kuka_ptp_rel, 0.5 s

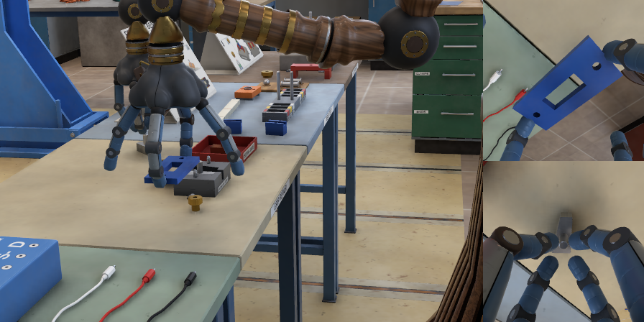R joints 22 46 -64 46 42 -75 16, 780 -228 872, -1 0 -100, 100 6 -1, 24, tips 0 -21 179, 23 0 179, 0 22 179, -23 0 179. L joints -70 5 86 107 -5 -107 71, 527 336 949, 0 0 -100, -2 -100 0, 121, tips 0 72 179, 116 0 177, 0 -70 178, -115 0 177. Torso joints 618. Base. Camera 107 1605 1352, 22 -93 -29, -98 -22 -4

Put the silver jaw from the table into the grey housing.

R: PTP_REL {A1 -2.88, A2 0.05, A3 1.14, A4 -6.04, A5 0.51, A6 4.26, A7 -1.57}
R: GRIP(0.0)
R: SET_thumb({thumb_x 0.0, thumb_y 8.6, thumb_z 0.1})
R: SET_index({index_x -10.6, index_y 0.0, index_z 0.5})
R: SET_middle({middle_x 0.0, middle_y -9.9, middle_z 0.4})
R: SET_ring({ring_x 9.7, ring_y 0.0, ring_z 0.4})
L: PTP_REL {A1 -0.15, A2 -0.07, A3 0.09, A4 0.04, A5 0.07, A6 -0.02, A7 0.08}
L: GRIP(106.9)
